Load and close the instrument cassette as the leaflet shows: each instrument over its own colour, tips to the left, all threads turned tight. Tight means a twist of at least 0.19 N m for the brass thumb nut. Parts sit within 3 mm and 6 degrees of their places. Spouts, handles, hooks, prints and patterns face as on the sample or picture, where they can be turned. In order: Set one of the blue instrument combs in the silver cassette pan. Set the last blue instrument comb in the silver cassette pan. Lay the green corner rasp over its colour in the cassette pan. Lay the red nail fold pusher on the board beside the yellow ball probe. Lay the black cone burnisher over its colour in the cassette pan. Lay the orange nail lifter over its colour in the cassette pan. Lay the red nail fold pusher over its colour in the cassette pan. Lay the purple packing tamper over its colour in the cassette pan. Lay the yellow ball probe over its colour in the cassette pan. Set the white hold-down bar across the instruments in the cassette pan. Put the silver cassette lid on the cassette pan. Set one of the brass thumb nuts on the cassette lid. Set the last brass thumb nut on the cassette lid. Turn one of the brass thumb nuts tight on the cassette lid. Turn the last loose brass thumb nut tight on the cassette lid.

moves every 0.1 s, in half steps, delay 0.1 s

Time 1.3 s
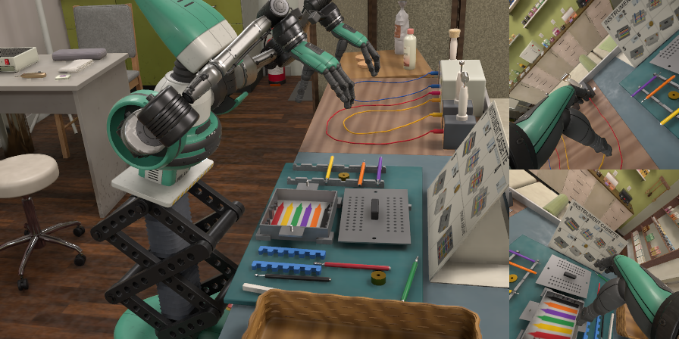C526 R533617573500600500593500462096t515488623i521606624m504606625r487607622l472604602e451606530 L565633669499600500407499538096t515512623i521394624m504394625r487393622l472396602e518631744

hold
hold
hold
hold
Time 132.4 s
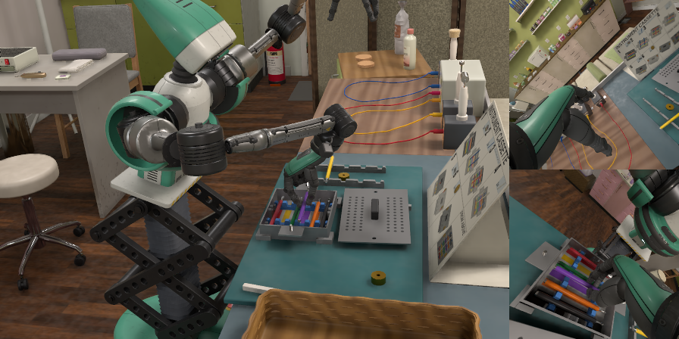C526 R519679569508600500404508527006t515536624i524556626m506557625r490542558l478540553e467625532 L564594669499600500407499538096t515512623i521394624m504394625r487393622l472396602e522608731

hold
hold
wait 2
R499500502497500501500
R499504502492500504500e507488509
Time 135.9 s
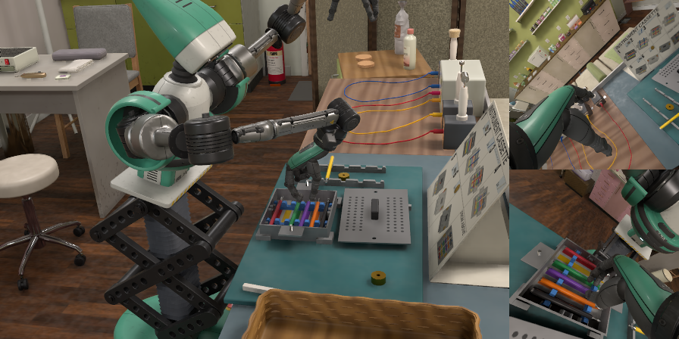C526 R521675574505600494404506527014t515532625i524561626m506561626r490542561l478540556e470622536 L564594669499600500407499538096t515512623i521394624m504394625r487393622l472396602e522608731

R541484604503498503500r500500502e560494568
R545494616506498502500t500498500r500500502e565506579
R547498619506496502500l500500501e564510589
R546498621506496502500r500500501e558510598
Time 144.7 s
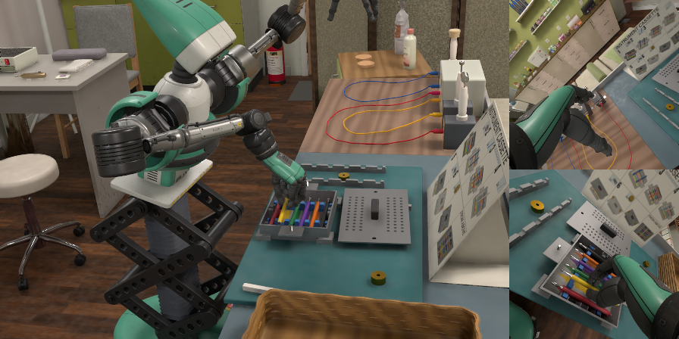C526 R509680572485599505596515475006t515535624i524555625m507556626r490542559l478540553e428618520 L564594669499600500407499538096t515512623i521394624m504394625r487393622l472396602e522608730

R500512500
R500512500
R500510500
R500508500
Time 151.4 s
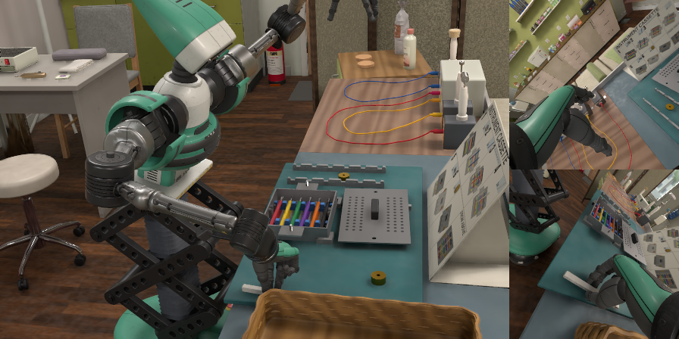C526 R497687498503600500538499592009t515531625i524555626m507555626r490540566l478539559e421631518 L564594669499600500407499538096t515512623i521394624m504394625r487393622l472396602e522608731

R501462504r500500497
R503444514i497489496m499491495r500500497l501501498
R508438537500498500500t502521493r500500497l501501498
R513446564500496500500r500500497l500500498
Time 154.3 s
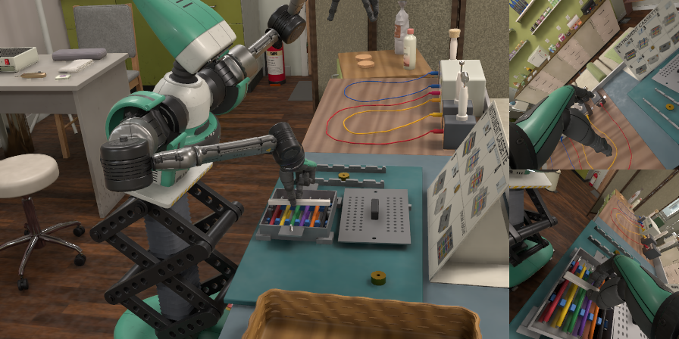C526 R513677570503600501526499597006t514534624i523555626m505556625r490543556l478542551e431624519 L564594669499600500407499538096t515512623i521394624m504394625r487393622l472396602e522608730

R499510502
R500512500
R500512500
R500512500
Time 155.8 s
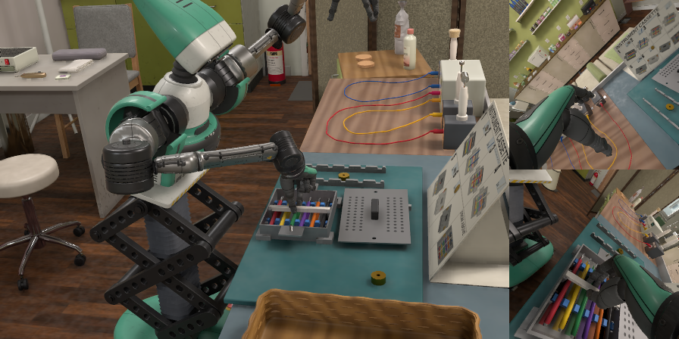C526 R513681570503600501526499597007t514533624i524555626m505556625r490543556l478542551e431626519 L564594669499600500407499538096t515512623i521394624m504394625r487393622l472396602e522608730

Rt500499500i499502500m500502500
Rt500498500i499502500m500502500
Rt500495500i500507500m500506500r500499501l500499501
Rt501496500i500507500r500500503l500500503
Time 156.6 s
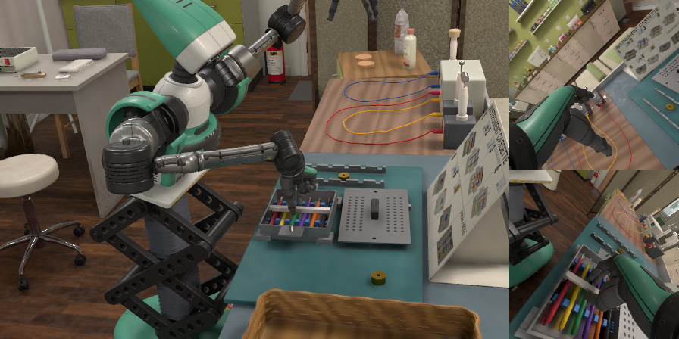C526 R513681570503600501526499597020t514528624i523564625m506564625r490542561l478540555e431626519 L564594669499600500407499538096t515512623i521394624m504394625r487393622l472396602e522608730

R511470500500510500500
R525462496498524499500r500500502e501482504
R543464492500540500500t500495500i500506500m500506500r500500502l500500501e502474505
R557472491500552500500
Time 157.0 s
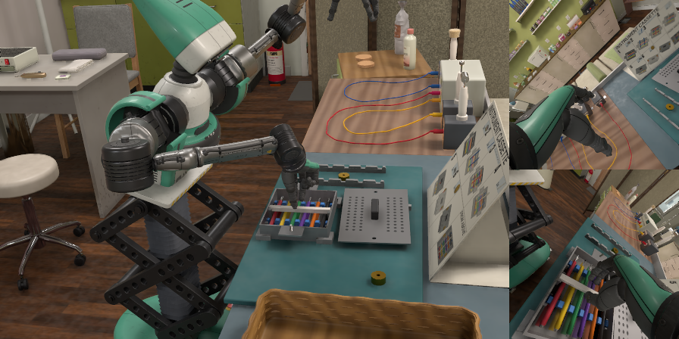C526 R515676570502600501533499594020t515529624i524564625m506564625r490541565l479539559e431624519 L564594669499600500407499538096t515512623i521394624m504394625r487393622l472396602e522608730

R565482490500560500500
R570490489500564500500
R572496490500566500500
R572498490499566497500e534458519
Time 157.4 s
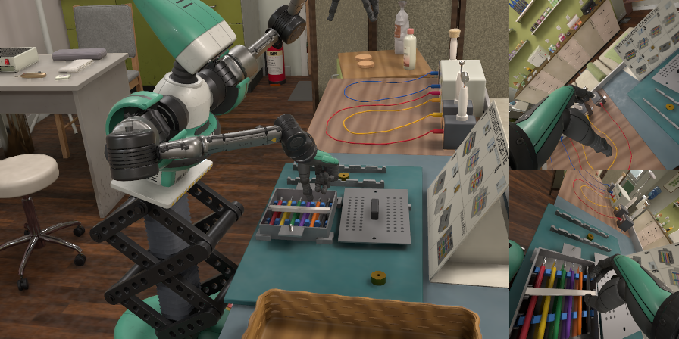C526 R528672568501600500567499575031t514524624i524570625m506570626r490541566l479539560e435619520 L564594669499600500407499538096t515512623i521394624m504394625r487393622l472396602e522608730

R572498490499566497500e539462521
R572498490499566497500e547468523
R572502490500566500500e558470529
R572502490500566500500e561478531
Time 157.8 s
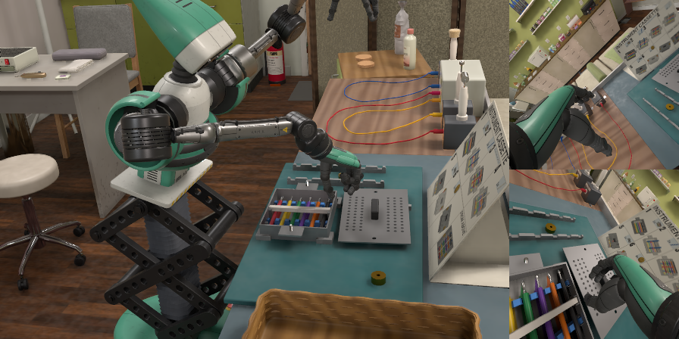C526 R542672565501600500593499537031t514524624i524570625m506570626r490541566l479539560e443613524 L564594669499600500407499538096t515512623i521394624m504394625r487393622l472396602e522608731

R569504491498564499500e562482533
R563512491498558499500e566488536
R550510492499546497500e552486533
R532512494499530497500e537490526
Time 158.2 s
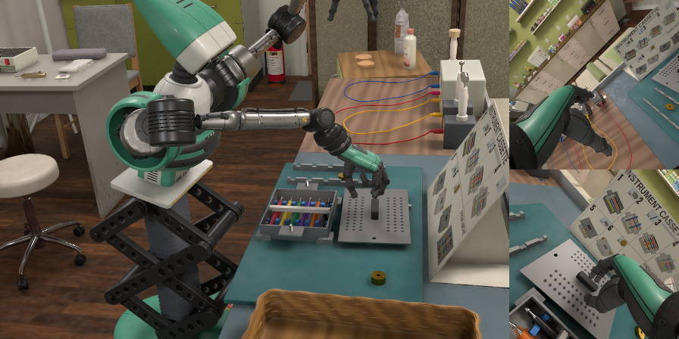C526 R556673563500600500600500495031t514524624i524570625m506570626r490541566l479539560e455608531 L564594669499600500407499538096t515512623i521394624m504394625r487393622l472396602e522608730

R516508497498516499500e522498514
R506504500e509500505
R500502500500502500500e500500500
hold
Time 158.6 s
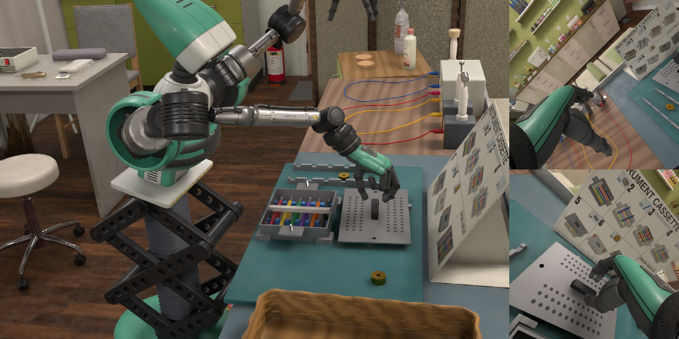C526 R560675563500600499598499480031t514524624i524570625m506570626r490541566l479539560e460607534 L564594669499600500407499538096t515512623i521394624m504394625r487393622l472396602e522608730

hold
hold
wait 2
R500506500
R502516501
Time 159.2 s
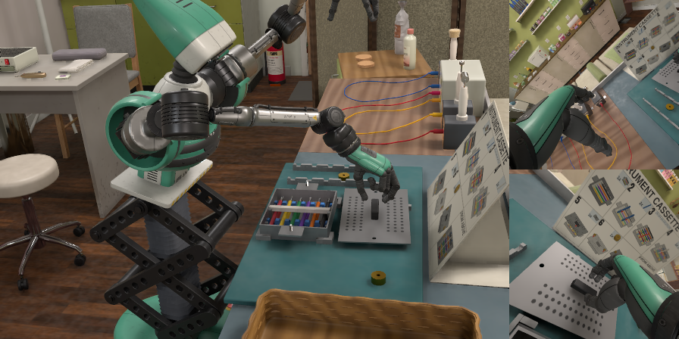C526 R560675563501600499598499480031t514524624i524570625m506570626r490541566l479539560e460607534 L564594669499600500407499538096t515512623i521394624m504394625r487393622l472396602e522608730

R501526503e506516496
R499530502t501503500i500498500m500497500e506530489
R500526500t501505500i500496500m500495500
R501520498t500505500i500496500m500495500
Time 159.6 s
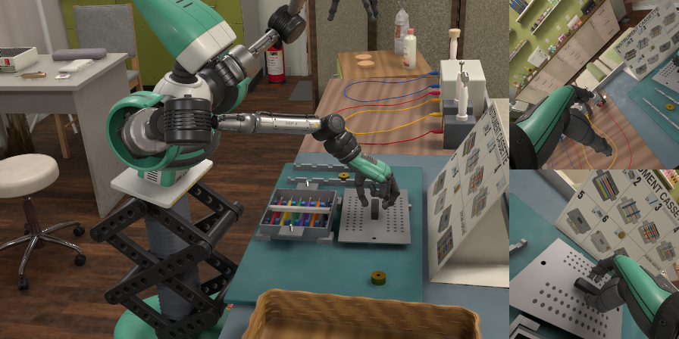C526 R560680563500600499598500480029t515525624i524569625m506569626r490541566l479539560e461610534 L564594669499600500407499538096t515512623i521394624m504394625r487393622l472396602e522608730

R500510500t500505500i500496500m500494500
Rt500504500i500496500m500494500
Rt500504500i500496500m500494500
Rt500504500i500496500m500494500
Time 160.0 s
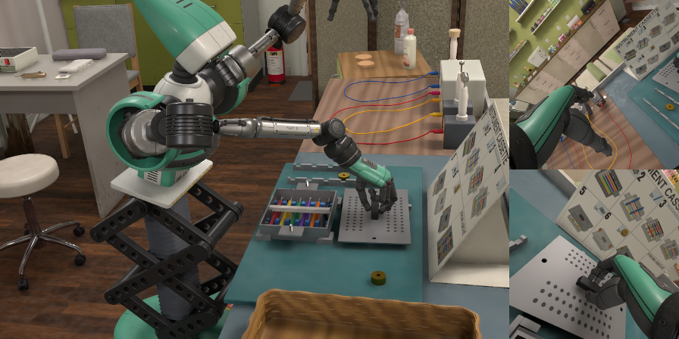C526 R561682563500600499598499480017t515531624i524564625m506562626r490541566l479539560e462613533 L564594669499600500407499538096t515512623i521394624m504394625r487393622l472396602e522608730

Rt500499500i500496500m500499499
Ri500496500
hold
Rt501509498i500498499m500494498r500500499l500500499
Rt501516495i499496498m500491497r500500497l501500497
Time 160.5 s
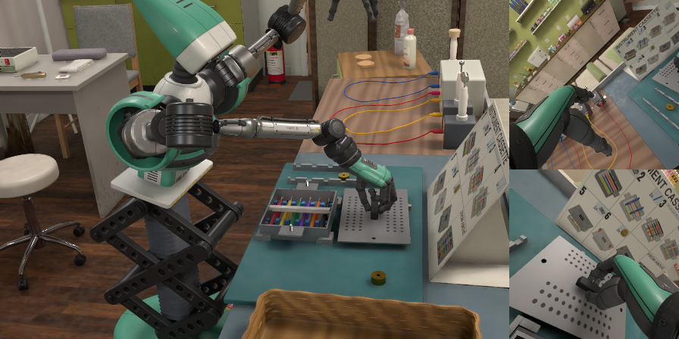C526 R561682563500600499598499480016t515530625i524560626m506561625r490541566l479539560e462613533 L564594669499600500407499538096t515512623i521394624m504394625r487393622l472396602e522608730

R500494500t502521494i499494498m499490497
R500482500t502519494i499493498r500500497l501501497
R498462499m499490496r500500497l501500497
R494440500t501517494r500500497l500500498
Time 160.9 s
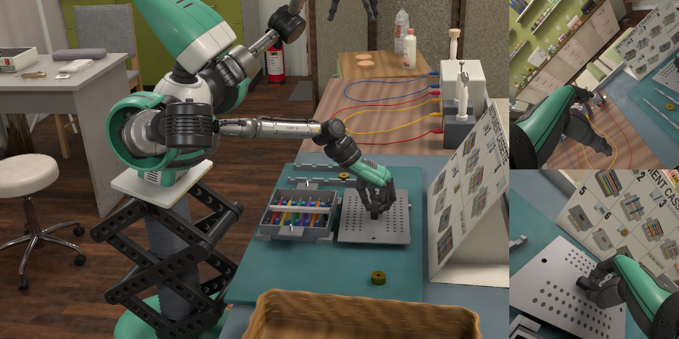C526 R560682563500600499598500480012t515533624i524560625m506560626r490540563l479539557e461612533 L564594669499600500407499538096t515512623i521394624m504394625r487393622l472396602e522608730

R476428502i498492497r500500497l500500498
R450432503e450470486
R420450503500502500500r500501497l500501498
R395470503500504500500
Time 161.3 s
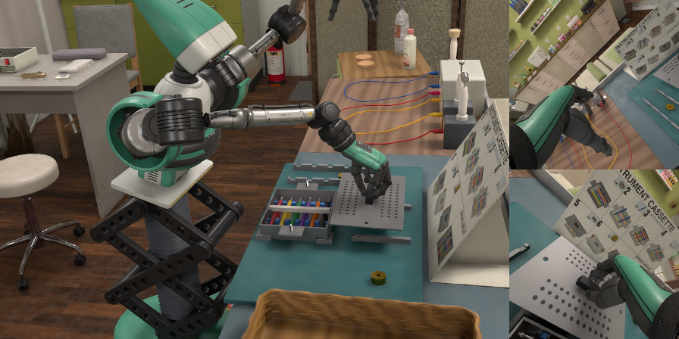C526 R556670563501600499598499480012t516533624i523560625m506559626r490540560l479539554e456608531 L564594669499600500407499538096t515512623i521394624m504394625r487393622l472396602e522608730

R382488504500506500500
R380494503r499501498l500501499e405534462
R390500503499504502500
R408508503
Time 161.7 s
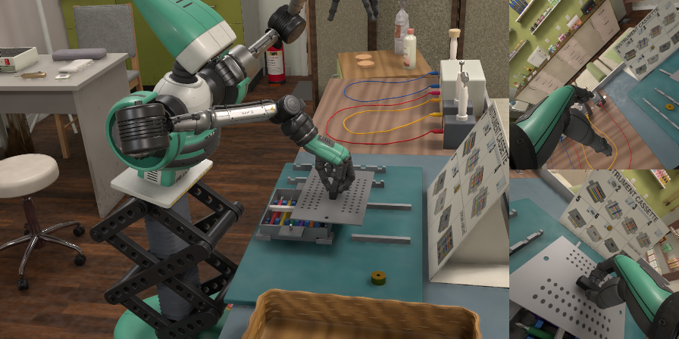C526 R534667563502600499597498477012t516533624i523561625m506559626r490541557l479541552e437610524 L564594669499600500407499538096t515512623i521394624m504394625r487393622l472396602e522608730

R435510504499502502500
R461510503
R480504501
R491502501e497514497
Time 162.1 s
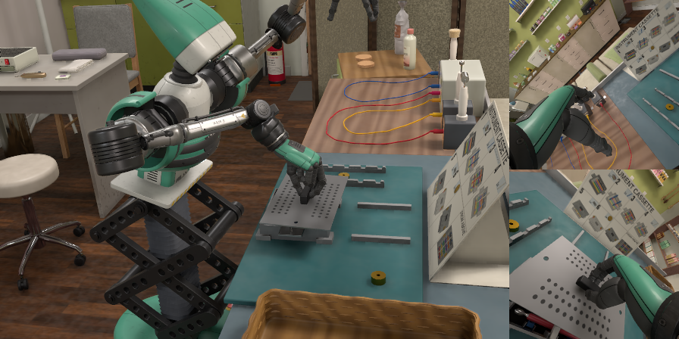C526 R520669564501600499597498476012t516533624i523560625m506559626r490542556l478541552e426617520 L564594669499600500407499538096t515512623i521394624m504394625r487393622l472396602e522608730

Re501514496
Rt499517495m500490495r500501499l500501499
hold
hold
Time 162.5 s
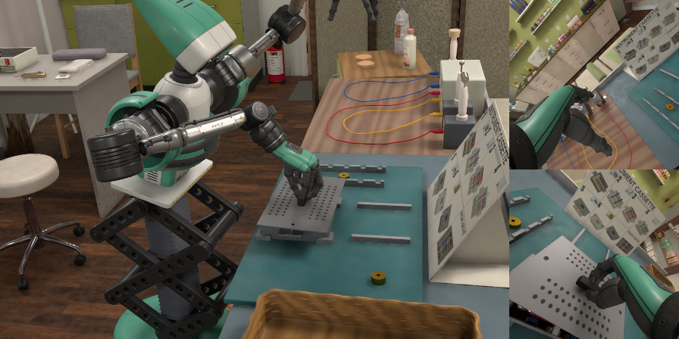C526 R519670564501600499597499476012t516533624i523560625m506559626r490542556l478541551e425619520 L564594668499600500407499538096t515512623i521394624m504394625r487393622l472396602e522608730

hold
hold
R495498507501498498500
R491498514499496497500
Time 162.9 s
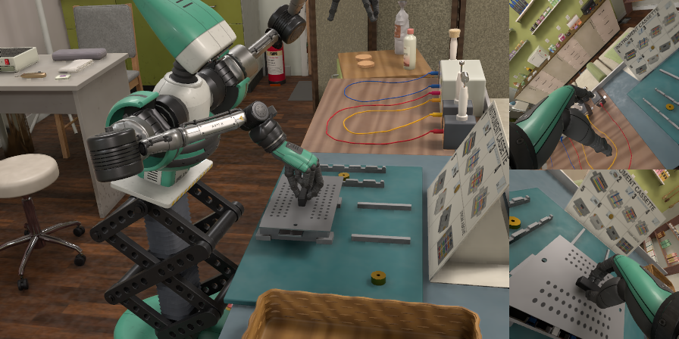C526 R519670564500600499597499476012t515532625i523560625m507559626r490543556l478542551e426619520 L564594669499600500407499538096t515512623i521394624m504394625r487393622l472396602e522608730

R487502523497494497500
R487502525495492496500i500494498m498489494
R489502519
hold
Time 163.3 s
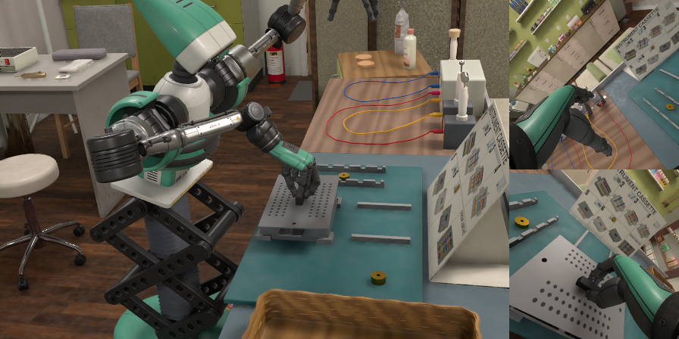C526 R517671567503600497598497480012t515532625i523560625m507559626r490543556l478542551e425619520 L564594669499600500407499538096t515512623i521394624m504394625r487393622l472396602e522608730

R497496503
hold
hold
hold
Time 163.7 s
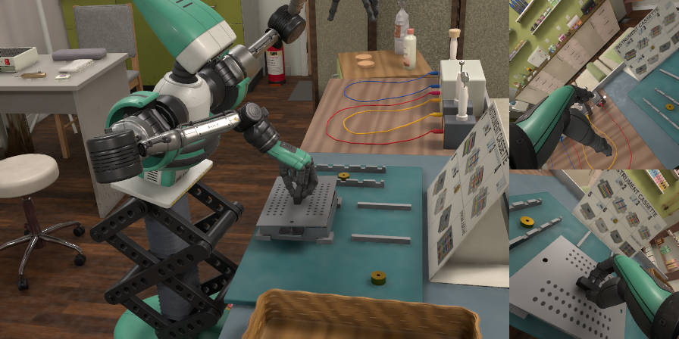C526 R516672568503600497598496481012t515532625i524560625m505559625r490543556l478542551e425620520 L564594668499600500407499538096t515512623i521394624m504394625r487393622l472396602e522608730

R500496500
R500498500503500503500
R502500501505502504500
R502502501507504505500
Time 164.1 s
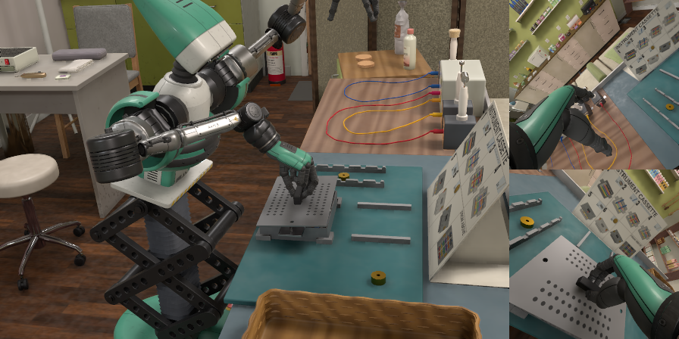C526 R516672568502600497598497481012t515532625i524560625m505559625r490543556l478542551e425620520 L564594669499600500407499538096t515512623i521394624m504394625r487393622l472396602e522608730

R500504500
R500506500501502503500
R498508499
R500508500
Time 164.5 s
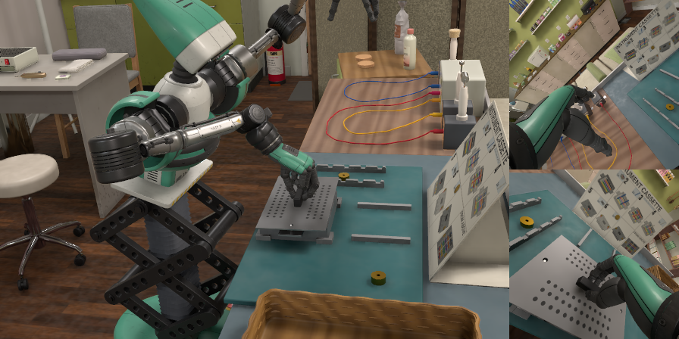C526 R517673569500600500598500479012t515532625i524560625m505559625r490543556l478542551e426620520 L564594669499600500407499538096t515512623i521394624m504394625r487393622l472396602e522608730

R499508502
R499506502
R497506501
R498502499
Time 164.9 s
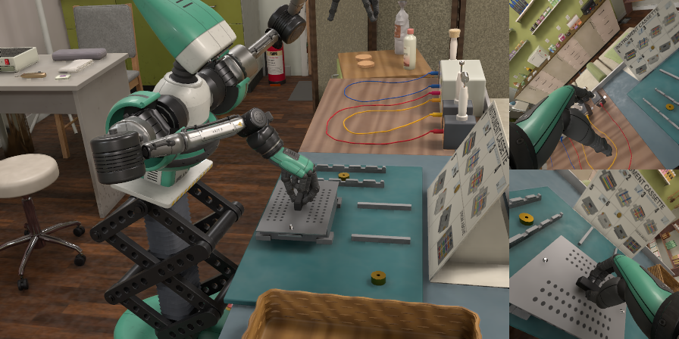C526 R517676569499600500598501479012t515532625i524560625m505559625r490543556l478542551e427620519 L564594669499600500407499538096t515512623i521394624m504394625r487393622l472396602e522608730

R500500500
hold
hold
R500496500
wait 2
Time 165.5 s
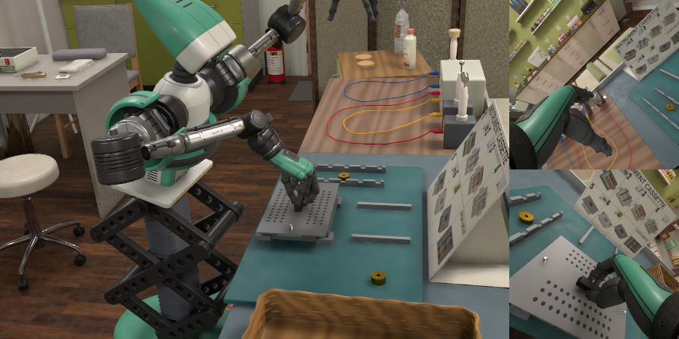C526 R517677568500600500598500479012t515532625i524560625m505559625r490543556l478542551e427621519 L564594669499600500407499538096t515512623i521394624m504394625r487393622l472396602e522608731

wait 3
R497500501501500498500t500511497i499496499m500494497
Rt500502500i500499500m500499500
Rt500499500i500501500m500501500
Rt500498500i500501500m500501500
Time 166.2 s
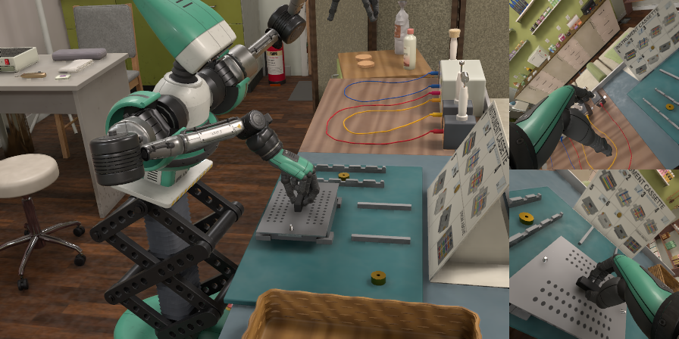C526 R517677568501600500598500479014t515531625i524561625m505560626r490543556l478542551e426621519 L564594669499600500407499538096t515512623i521394624m504394625r487393622l472396602e522608730

Rt500498500i500502500m500502500
Rt500498500i500503500m500502500
Rt500496500i500505500m500505500r500499502l500499502
Rt500497500i500503500r500499503l500499503
Rt500499499i500502500m501503500r500500505l500499503
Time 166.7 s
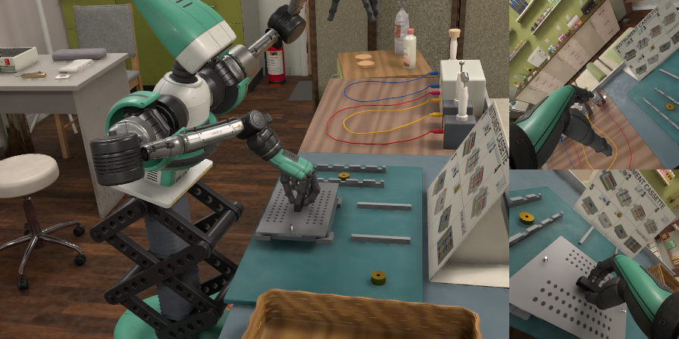C526 R517677569500600500598500479019t515529625i524563625m505562626r490543556l478542551e426621519 L564594669499600500407499538096t515512623i521394624m504394625r487393622l472396602e522608731

Rr500500505l501498505
R501492503r500499503l501499503
R502482505r500500502l500500503
R512472519498498499500t500495500i500505500m500505500r500500502l500500502
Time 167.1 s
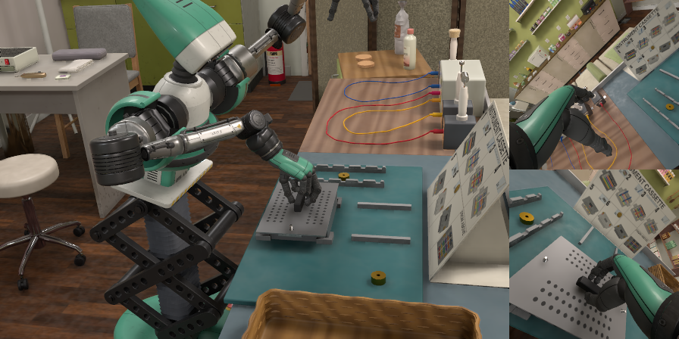C526 R517676569500600500598500479024t515527624i524566625m506566626r490541562l478540556e426621519 L564594669499600500407499538096t515512623i521394624m504394625r487393622l472396602e522608731

R528466540498496499500t500492500i500508500m500508500r500500502
R546470568500494500500r500500502
R562480588500492500500l501500501e605446540
R571490604500492500500r500499501e619448553
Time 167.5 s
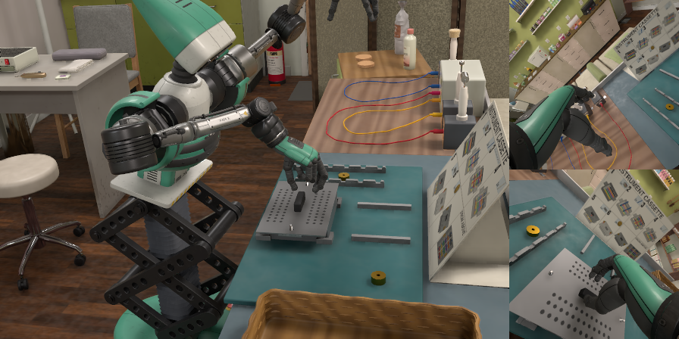C526 R522670576501600500598499481037t515520624i524573625m506573626r490541564l478540558e435615522 L564594669499600501407499538096t515512623i521394624m504394625r487393622l472396602e522608730

R577494611500490500500r500499501e622458567
R576500613500490500500l500499501e616472574
R573504609501490498500r500500501e606484578
R566512600501492498500r500500501e592496576
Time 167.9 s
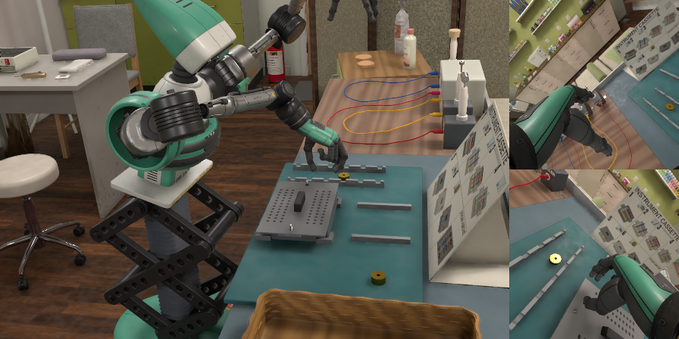C526 R536669597500600499599500487040t515519624i524574625m506574626r490540565l479539559e459606535 L564594669499600501407499538096t515512623i521394624m504394625r487393622l472396602e522608730

R559522585501492498500e577508568
R545534563e559516553
R530542541501496498500
R516540521
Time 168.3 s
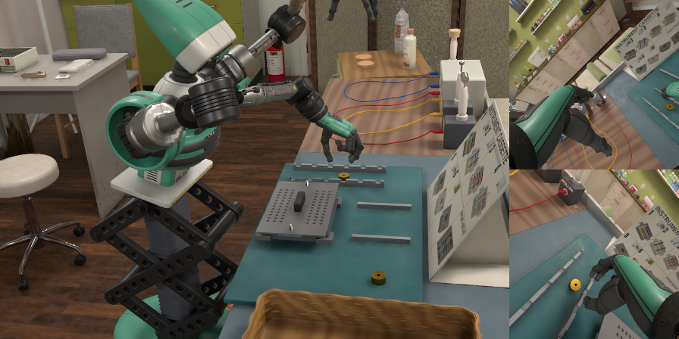C526 R548673615499600499600500492040t515519624i524574625m506574626r490540566l478539560e476607549 L564594669499600500407499538096t515512623i521394624m504394625r487393622l472396602e522608731

R505532508
R501518503
R500508500
hold
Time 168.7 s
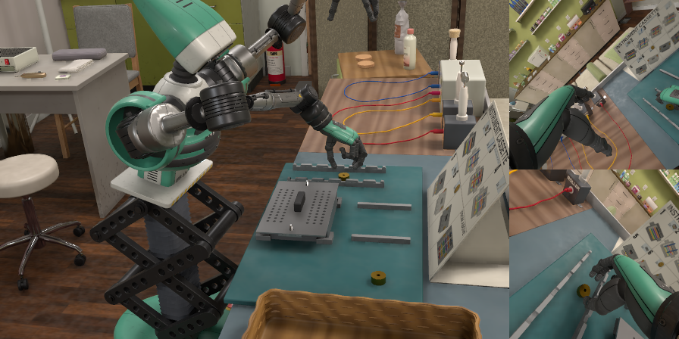C526 R551680618500600499600500493040t515519624i524574625m506574626r490540566l478539560e479610551 L564594669499600500407499538096t515512623i521394624m504394625r487393622l472396602e522608730

hold
hold
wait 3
R498508499
R496516499
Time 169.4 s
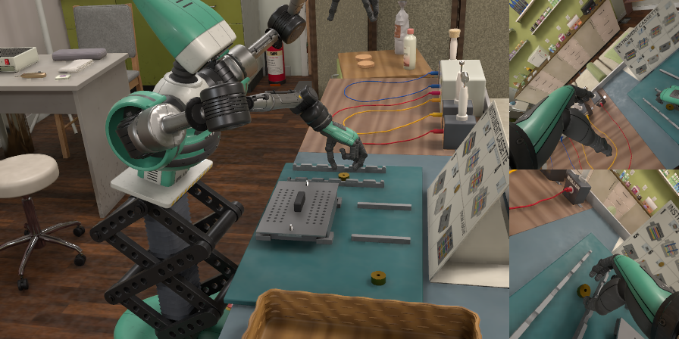C526 R551680618500600499600500493040t515519624i524574625m506574626r490540566l478539560e479610551 L564594669499600500407499538096t515512623i521394624m504394625r487393622l472396602e522608731

R495526496
R497530497
R496528499e504506501
R497518501t500503500i500497500m500496499
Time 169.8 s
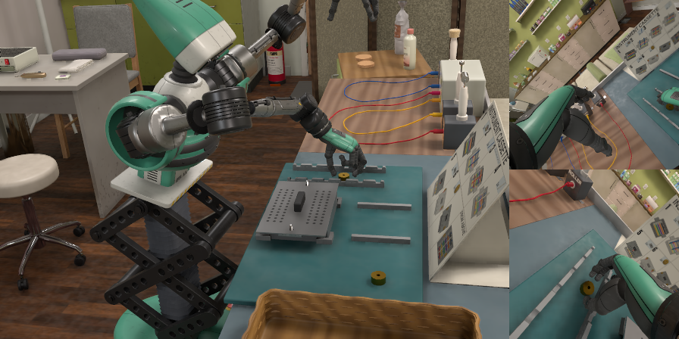C526 R550686617500600499600500493040t515519624i524574625m506574626r490540566l478539560e480612551 L564594669499600500407499538096t515512623i521394624m504394625r487393622l472396602e522608731

R498508499t500505500i500495500m500494499
R500506500i500495500
Rt500504500i500495500m500495500
Rt500504500i500495500m500496500
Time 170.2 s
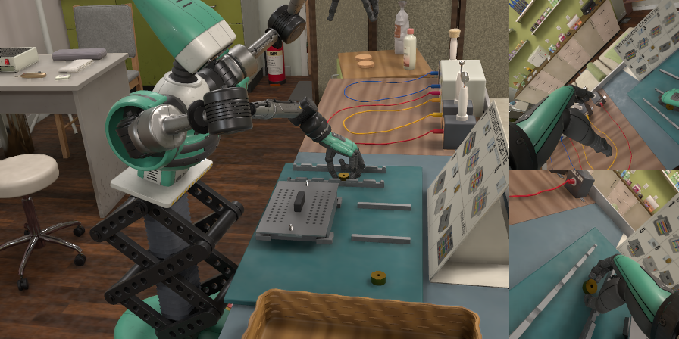C526 R550688617500600499600500493030t515523624i524569625m506568625r490540566l478539560e480613551 L564594669499600500407499538096t515512623i521394624m504394625r487393622l472396602e522608731

Rt500504500i500495500m500496500
Rt500501500i500495500m500496500
R498500499t500501500i500499500m499500500
Rt501507498i499497499m500498499r500500499l501500499
Rt501514497i499495498m500497498r500500497l501500497
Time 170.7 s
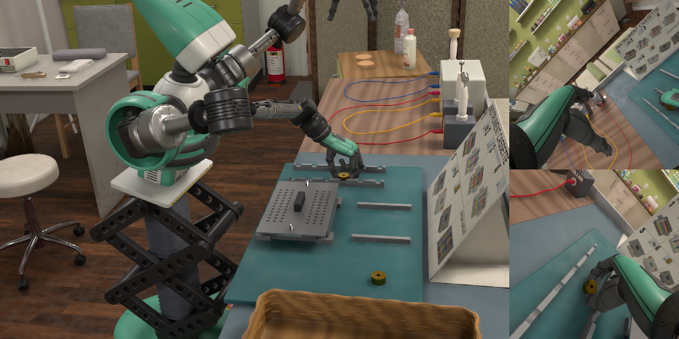C526 R550688617500600499600500493025t515524625i524565626m506564625r490540566l478539560e481613551 L564594669499600500407499538096t515512623i521394624m504394625r487393622l472396602e522608731

Rt502515496i499493498m500494498
R500496500r500500497l501500497
R500486500i499492498m500494498r500500497l501501497
R500472500
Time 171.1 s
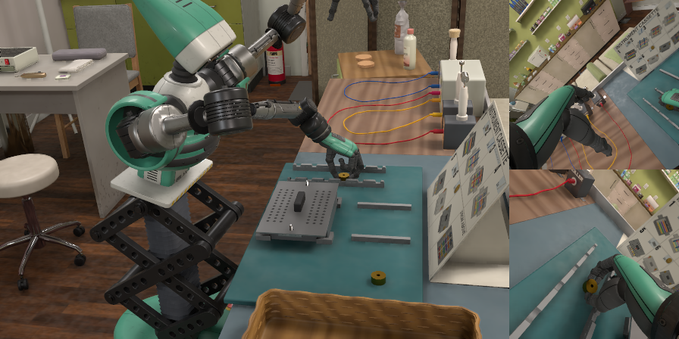C526 R550688617500600499600500493023t515527624i524565626m506564625r490540563l479539557e480613551 L564594669499600500407499538096t515512623i521394624m504394625r487393622l472396602e522608731

R496452499500498500500t501513497r500500497l500500498
R490436492500492500500l500500498
R475432480500478500500r500501497l500500498e456474463
R461438467500462500500
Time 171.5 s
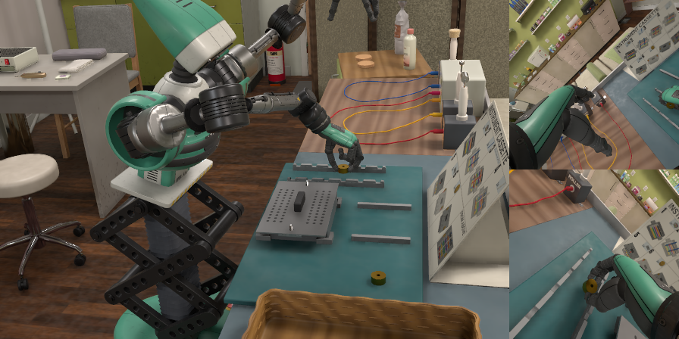C526 R549679617500600499600500495023t515527624i524565626m506564625r490540560l479539554e478610549 L564594669499600500407499538096t515512623i521394624m504394625r487393622l472396602e522608731

R445454453500448500500r500501498l500501498
R435472445500438500500
R431486439500434500500
R428496440499432502500r499501499l500501499
